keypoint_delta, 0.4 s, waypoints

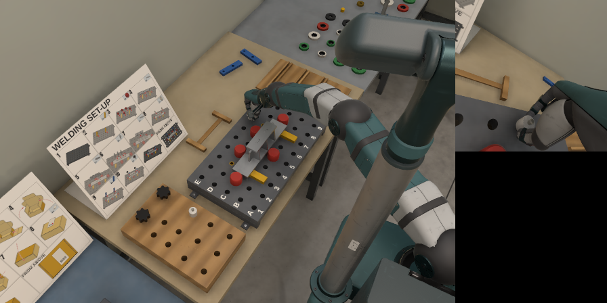R 87 1152 1024, -1 100 2, -43 -2 90, 10, tips 15 30 124, 16 64 125, 7 44 63. Base. Camera 2050, 0 80 60, 100 0 0

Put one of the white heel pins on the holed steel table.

R500509500495501509504501492t501512497i502489496m500500500
